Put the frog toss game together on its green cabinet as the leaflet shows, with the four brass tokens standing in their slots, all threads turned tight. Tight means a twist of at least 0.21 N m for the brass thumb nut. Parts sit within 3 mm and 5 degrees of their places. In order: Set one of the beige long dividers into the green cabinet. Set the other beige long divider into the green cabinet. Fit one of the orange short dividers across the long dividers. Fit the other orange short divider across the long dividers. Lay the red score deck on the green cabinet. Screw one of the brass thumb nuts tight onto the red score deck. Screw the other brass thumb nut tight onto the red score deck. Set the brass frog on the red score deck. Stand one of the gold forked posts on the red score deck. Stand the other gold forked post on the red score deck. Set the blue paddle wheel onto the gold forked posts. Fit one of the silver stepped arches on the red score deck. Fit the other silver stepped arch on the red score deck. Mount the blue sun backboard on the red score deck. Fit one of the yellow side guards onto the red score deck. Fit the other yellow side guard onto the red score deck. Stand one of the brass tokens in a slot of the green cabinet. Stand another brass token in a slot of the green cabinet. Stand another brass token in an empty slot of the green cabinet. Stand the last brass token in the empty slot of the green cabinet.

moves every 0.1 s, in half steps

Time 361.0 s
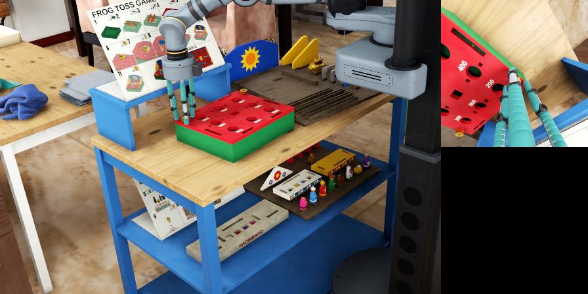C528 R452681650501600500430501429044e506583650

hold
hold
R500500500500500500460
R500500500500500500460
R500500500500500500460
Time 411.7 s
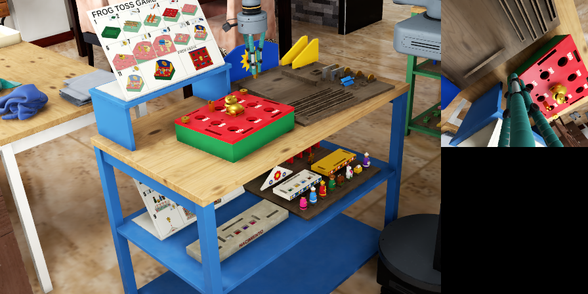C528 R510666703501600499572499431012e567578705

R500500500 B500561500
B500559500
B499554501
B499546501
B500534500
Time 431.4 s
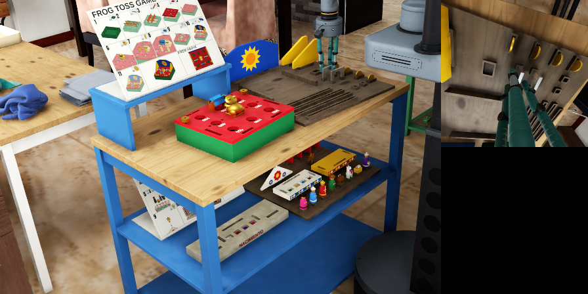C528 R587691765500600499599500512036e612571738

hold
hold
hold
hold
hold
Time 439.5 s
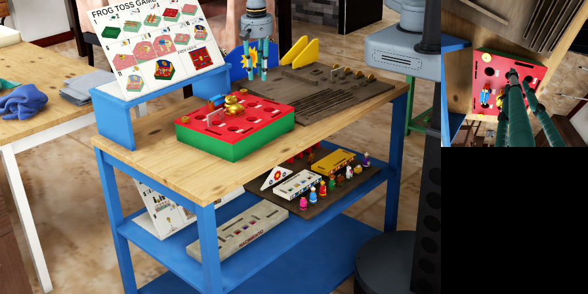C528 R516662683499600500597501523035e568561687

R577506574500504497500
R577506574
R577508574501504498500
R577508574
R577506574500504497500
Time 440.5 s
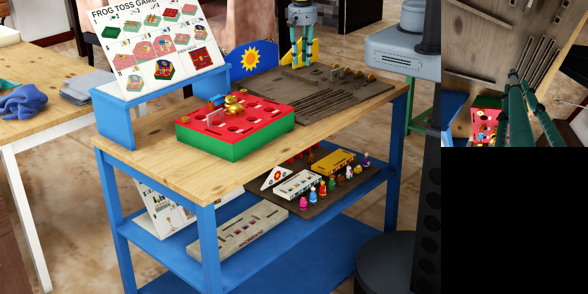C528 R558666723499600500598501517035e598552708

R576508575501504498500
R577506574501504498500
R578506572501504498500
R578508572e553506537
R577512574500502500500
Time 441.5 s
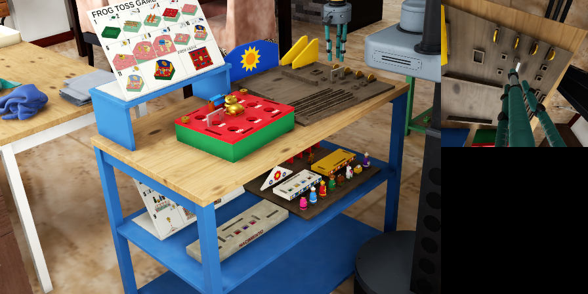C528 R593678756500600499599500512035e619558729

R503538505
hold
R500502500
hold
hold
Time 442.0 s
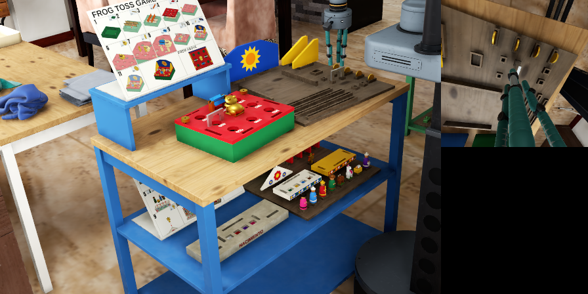C528 R593682756500600499599500512035e618561730

hold
R501508498
R502520497499500502500
R502536497
R500544500
R498536499
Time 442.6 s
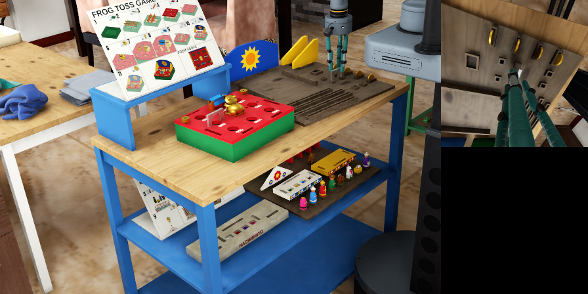C528 R594688756500600499599500512035e617566732

R500518500
R500506500
hold
R500500500
R500500500500500500464
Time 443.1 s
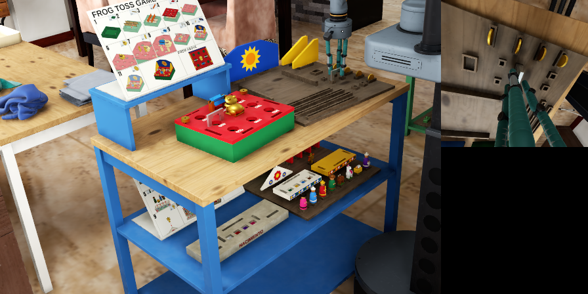C528 R594691756500600499599501512035e616568733

hold
hold
hold
hold
hold
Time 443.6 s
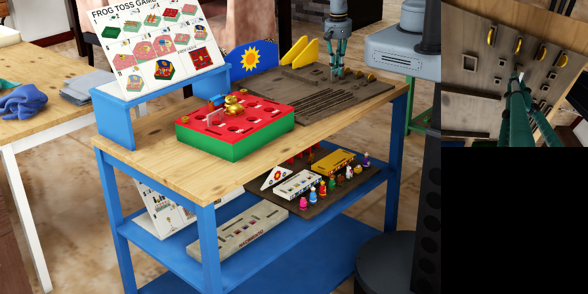C528 R593691756500600499599501512015e616568733

hold
hold
hold
R501500498500500500500
hold
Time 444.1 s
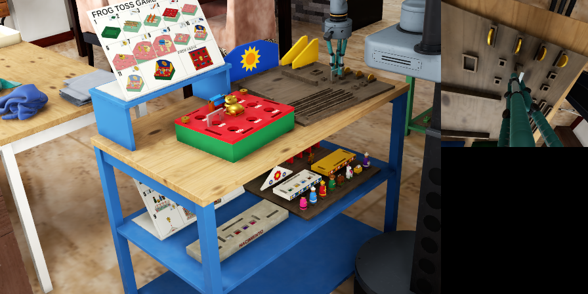C528 R594691756499600499599501512013e616568733

hold
R498472499
R492444491
R473432473500498500500
R450440453500496500500e484458456
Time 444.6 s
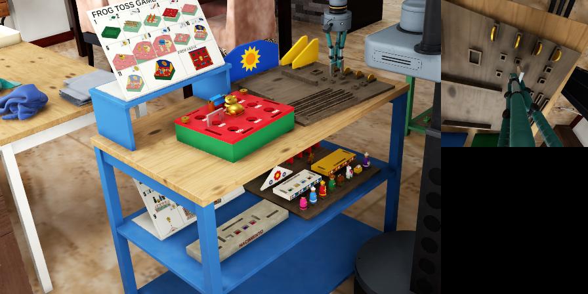C528 R591682754499600499599501513013e617560729

R433456439498496499500e470474454
R425472433498496499500
R422480431500496500500
R424486429500496500500
R424486429500496500500
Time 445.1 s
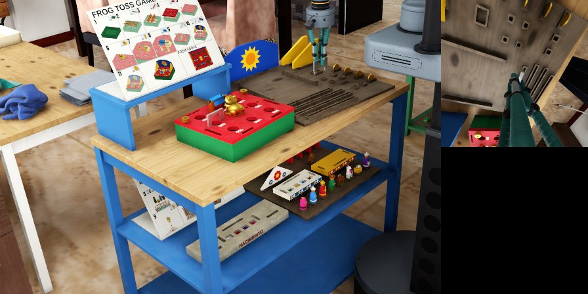C528 R572674736500600500599500516013e606555717

R422484431499496502500
R424484429499496502500
R424486429500496500500
R424486429500496500500e456508460
R422486428498496499500
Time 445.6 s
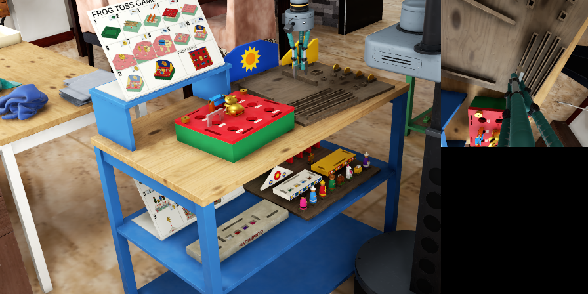C528 R553670719500600500598500519013e593555706

R424486429500496500500
R422486431499496502500
R424486429499494502500
R424484429
R424484429502496501500
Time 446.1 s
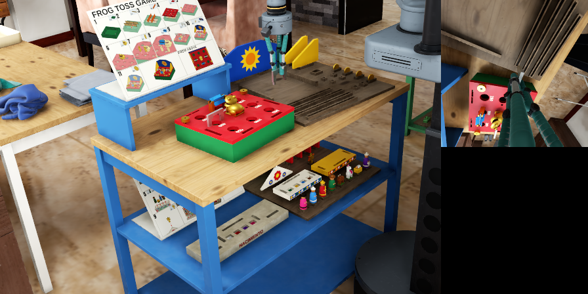C528 R530665698500600499597500524013e579558696

R424486429502496501500
R424492429500496500500
R425498433499496502500e443530462
R435518441e451542466
R450536453500498503500
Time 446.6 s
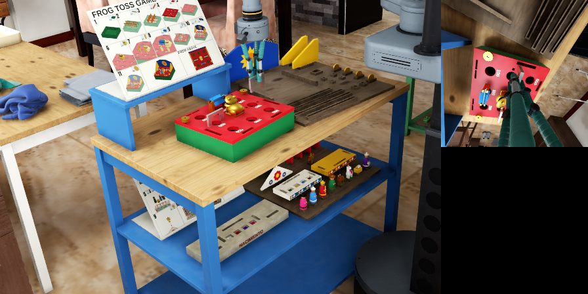C528 R511665680501600500596499527013e563565686

R470546474500498503500
R489546491
R499528502
hold
hold
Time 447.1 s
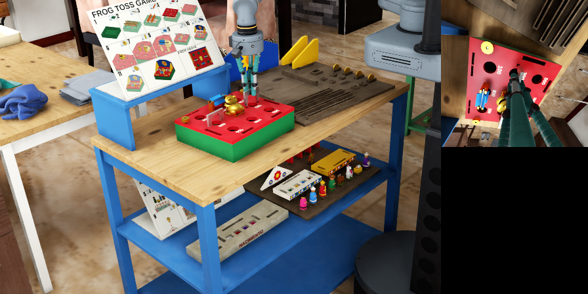C528 R507674677500600500596500528013e559572683

hold
hold
hold
R499506502500498500500
R499512502
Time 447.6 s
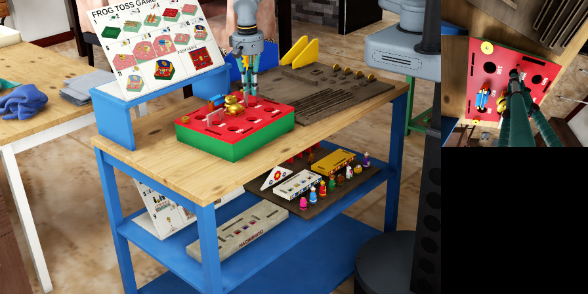C528 R507674677500600500596500528013e559572683

R499516502
R499516502
R500518500
R500516500
R500510500
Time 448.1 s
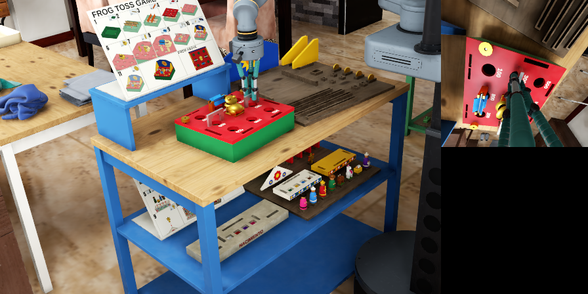C528 R507678677500600500596500528013e558574683

hold
hold
R500506500501500498517
hold
hold
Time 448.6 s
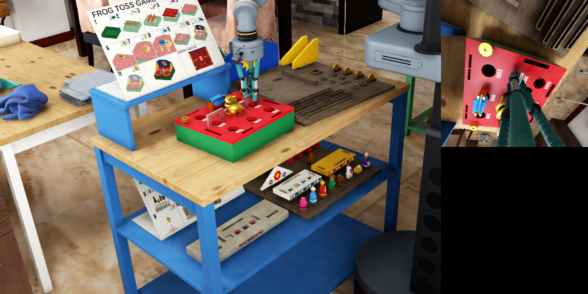C528 R507679677500600500596500528023e557575683

hold
hold
hold
R500484500
R500458500
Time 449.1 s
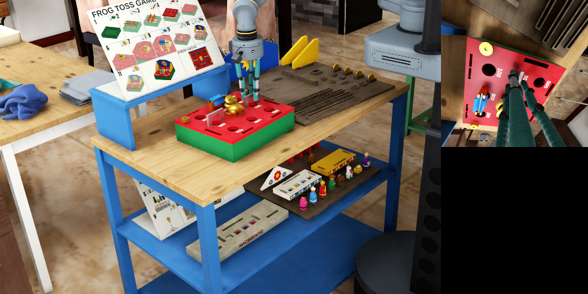C528 R507677677500600500596500528030e557574683

R503436512500506500500
R504424534502516501500
R504432562503526502500
R507452585503530502500
R507470597503532502500
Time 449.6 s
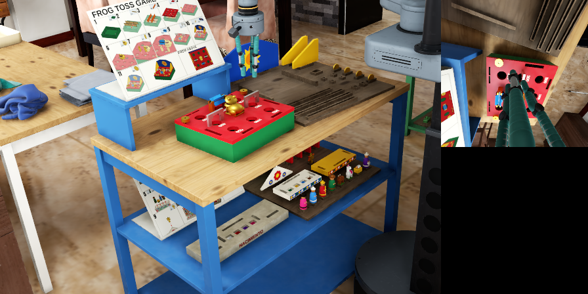C528 R508660691498600503600502509030e563563689

R508478603503532502500
R506482602505532504538
R509484601503534505500
R509484601503536505500
R508484603503536505500e515508548
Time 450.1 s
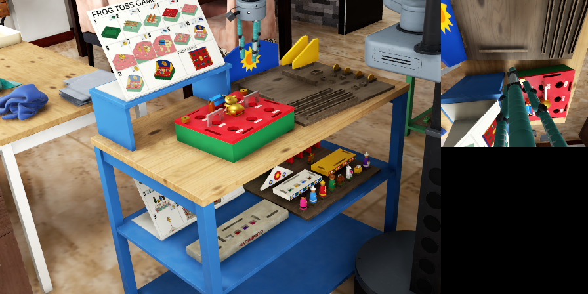C528 R510655719495600506597506477047e568561703

R507486600503534505500
R507486600503534505500
R507484600502534507500
R506484602504534508500
R508484603504534508500
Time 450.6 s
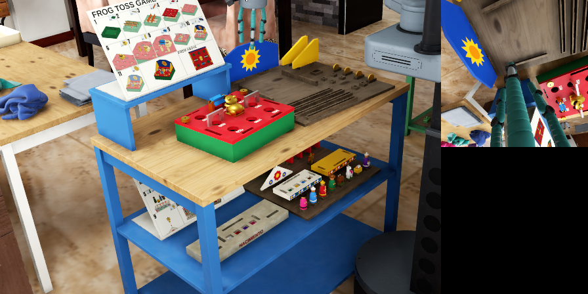C528 R512651746492599510584512448068e571564716

R506484602502532507500
R508488603502532507500
R508492603502532507500
R507506595502528507500
R505528578502524507500
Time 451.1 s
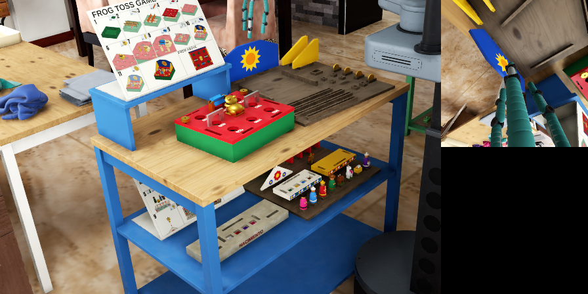C528 R514650772490599513565517426068e571569728

R502544552502520507500
R500546526502512504500
R499534507503504502500
R498516499
R498504499
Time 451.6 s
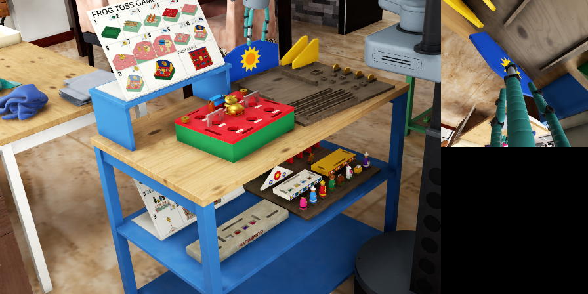C528 R514659777488598516559520422068e570576732

R500500500500500500500
hold
hold
R499510502
R499522504499502502500
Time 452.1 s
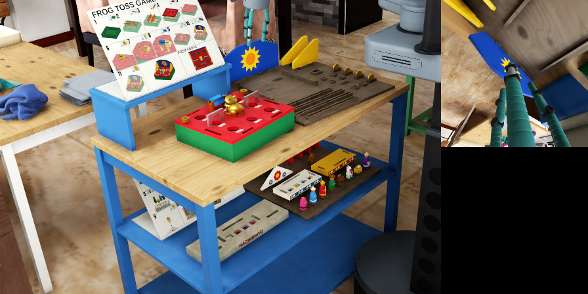C528 R514660778488598515559519422068e570576732

R497544508
R494558511e493548509
R494546508
R496522502
R498506499
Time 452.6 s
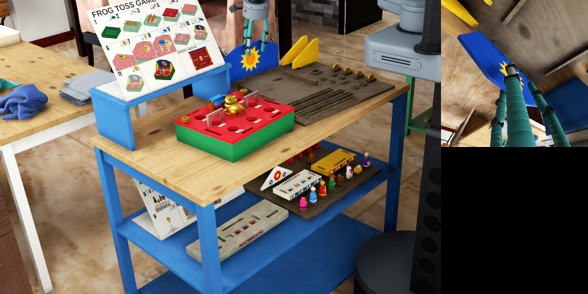C528 R513670779488598515558519421068e569585734

R500500500
hold
R499500502500500500460
R500500500500500500460
R500500500500500500460
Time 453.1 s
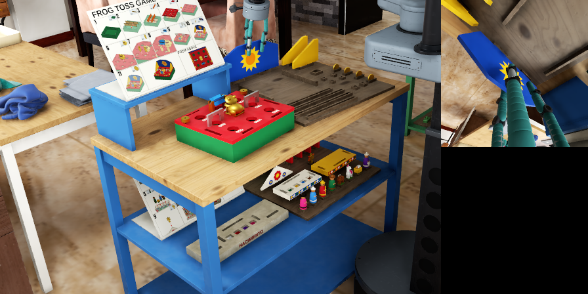C528 R513670779488598515558519421057e569585734

R500500500500500500460
R500500500500500500460
R500500500500500500460
R500500500500500500465
hold
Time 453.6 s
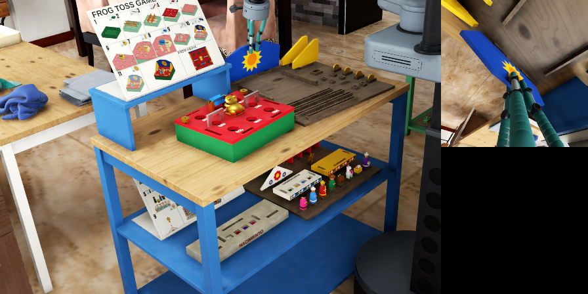C528 R513670779488598515558519421020e569585734

hold
hold
hold
hold
hold
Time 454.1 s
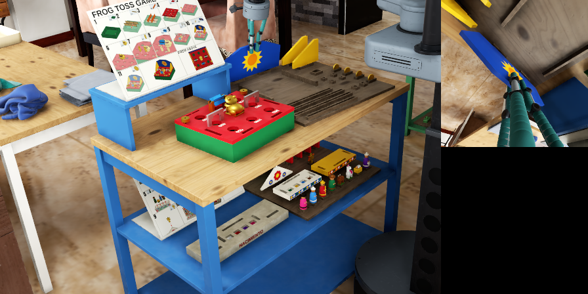C528 R514670779489598513559517421017e568585734

hold
R502490497
R507478488504498501500
R511458483503488500500
R512444479502478497500
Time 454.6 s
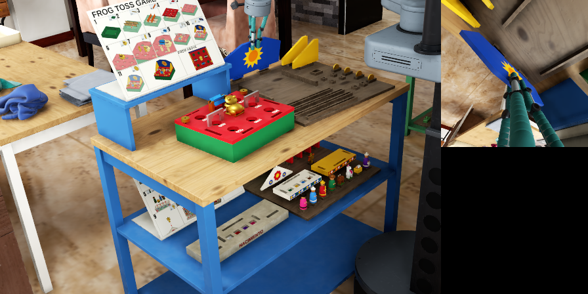C528 R515664776488598515563520425017e571580732

R515444466502470494500
R516454451501466493500
R520466442501464493500
R522478443501466493500
R516490464499478494500
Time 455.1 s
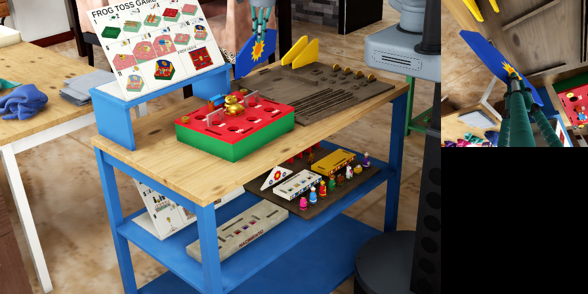C528 R520655763489598514584517448017e578567726

R504496488
hold
hold
R510494475501486498500
R520490449504470495500
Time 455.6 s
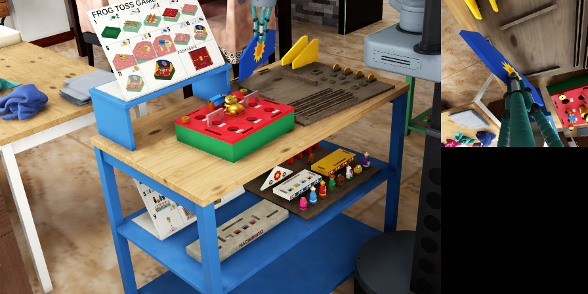C528 R521654759490599513588515455017e579565724

R524488437504462495500
R523490439502462494500
R520492442501464493500
R520494442499464492500
R520492442501464493500
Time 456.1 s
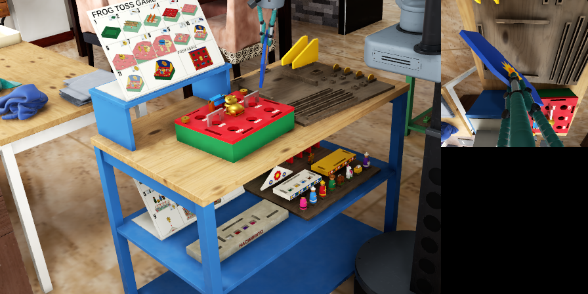C528 R527652743491599512599511489017e585557716

R520490442502464494500e518486471
R519490444501464493500e517486472
R516490444499464494500
R514492444499464494500
R511490445502464494500
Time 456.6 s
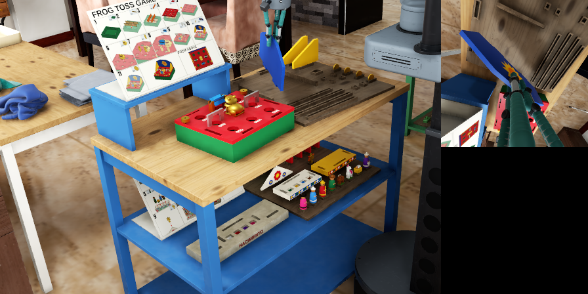C528 R531650728492599510597505523017e589552708

R512488443501464493500
R509488443499464494500
R506490444499462494500
R505490445501462496500
R504488444501464496500
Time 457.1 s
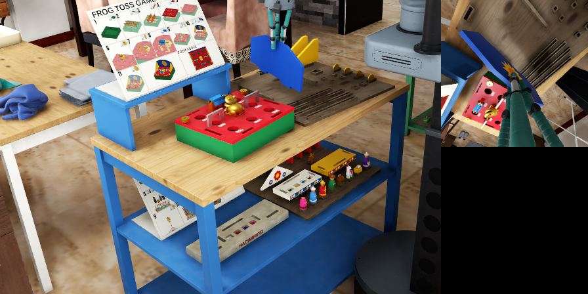C528 R533648715493599509585501553017e591547700

R501486444501464496500
R498486445499464494500
R495486445499464494500
R495486445501464496500
R495486445500464497500
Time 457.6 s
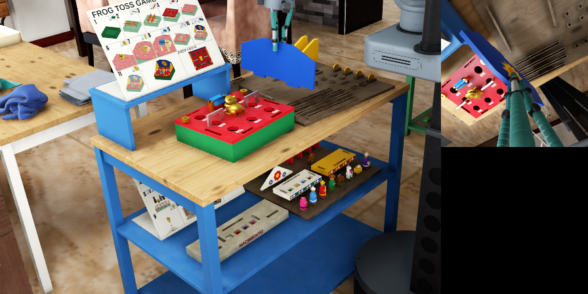C528 R532644698495600507559497581017e590544694

R492486445500462497500
R488484447498464496500
R485484448499464494500
R484484446500464497500
R482484445500462497500
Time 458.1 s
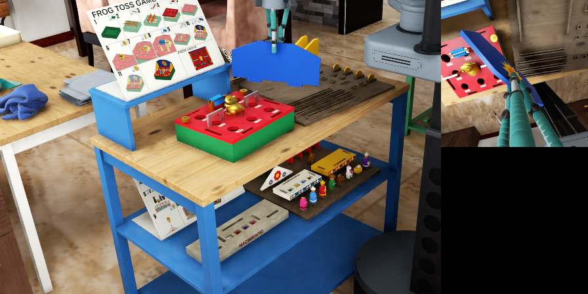C528 R529640684496600505528496596017e586543688

R482482445500462497500
R480484448500464497500
R480484448500464497500
R478484447498464499500
R478482447498464499500
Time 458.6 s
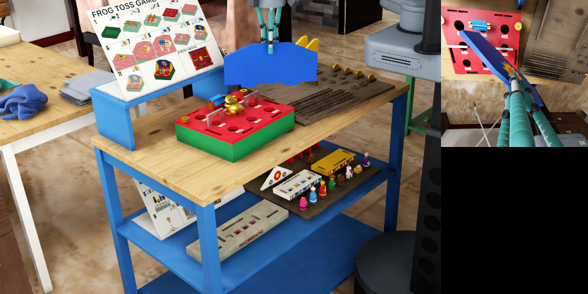C528 R523636670498600503493497600017e580543681

R477484446498462499500
R476486443500462497500
R478490441500464497500
R476494440500464500500e476516469
R476500440497464500500
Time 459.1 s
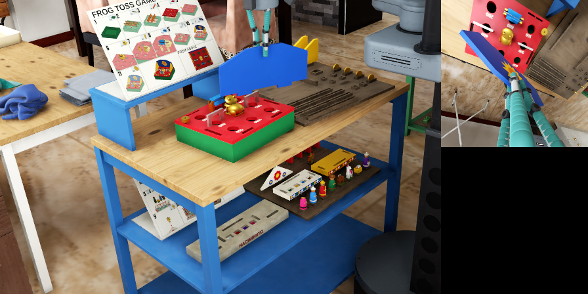C528 R517633654499600502459498591017e573545673

R476508440498462499500
R475522444498462499500
R477538451498464499500
R486554469497468500500
R495564483497472500500
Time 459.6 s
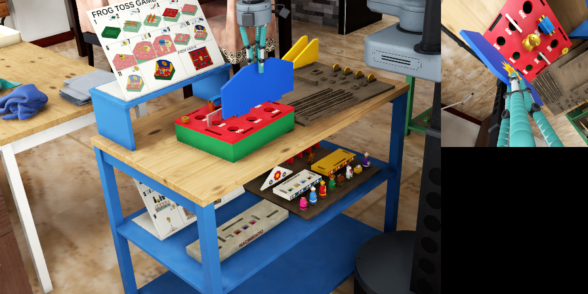C528 R512643642501600500431500573017e564552665

R499560494499482502500
R501548498
R500526500500500500500
R500508500
hold
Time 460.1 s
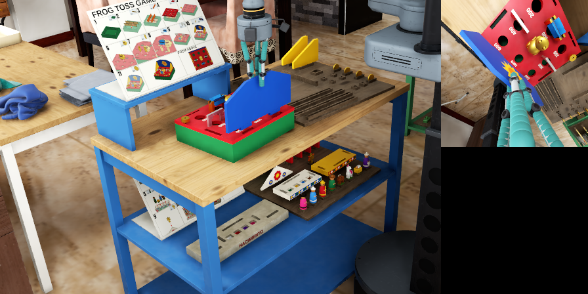C528 R512652642501600500428500569017e562556664

R502498501
hold
hold
hold
R504502495501500498500
R507504491502500497500
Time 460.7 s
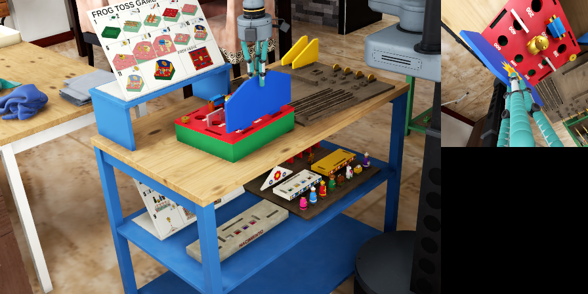C528 R512652641501600500428500569017e562556663

R506506492
R502506497
R503510500
R502514501
R500516500
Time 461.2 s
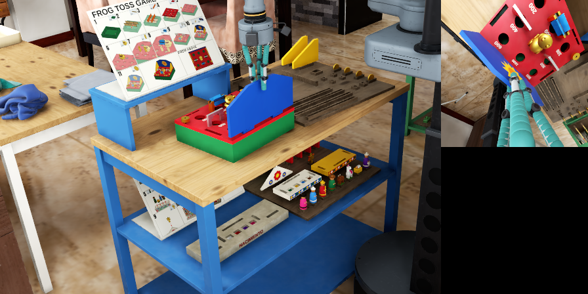C528 R513655640502600501428500569017e561558662

R500516500
hold
hold
R500506503500500500517
hold
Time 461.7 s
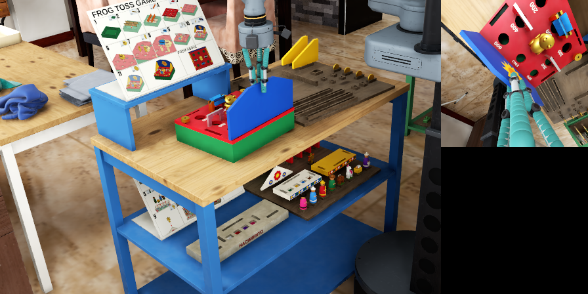C528 R513657640502600501428500569017e561559662

hold
R500500500
hold
hold
R498494499
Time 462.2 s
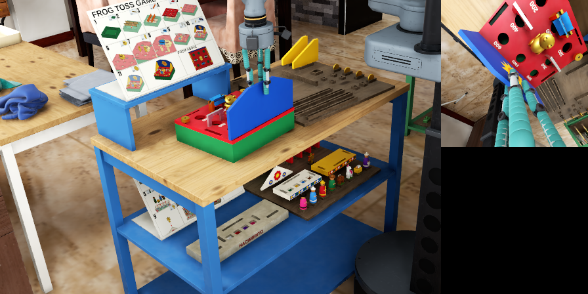C528 R513657640502600501428500569034e561559662

R498470499
R502442504
R509426525504506498500
R515428548505514497500
R520456575507518495500
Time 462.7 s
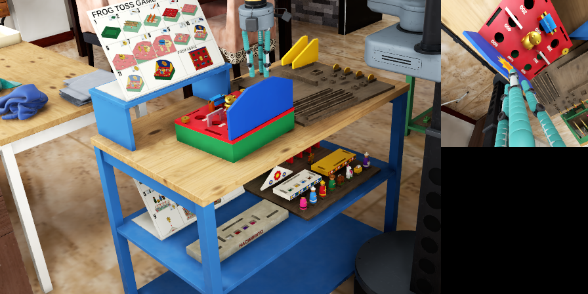C528 R514643645502600503431499573034e565551665

R525488597507518495500
R528508606508520496500e521498550
R529514608509520495534
R529516605509520495500
R528516604510522497500
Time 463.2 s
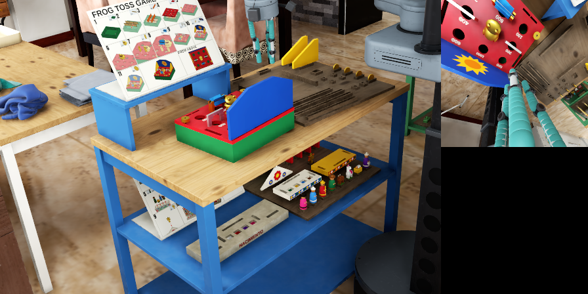C528 R522643672507599509445497584038e570549678

R528516604510522497500
R529514605510522497500
R529516605511522499500
R528516604512522497500
R528516604512522497500
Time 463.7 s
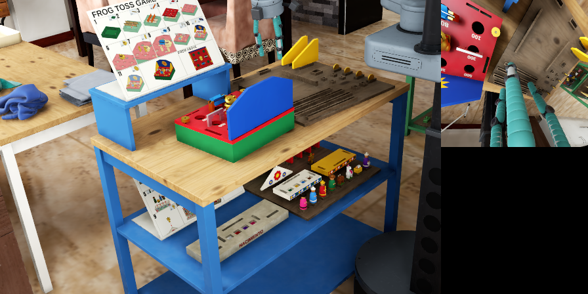C528 R529648701511598516463489592068e574549690

R528516604511522499500
R529516605511522499500
R529514605513522500500e511520544
R528514604513522500500
R528514604513522500500
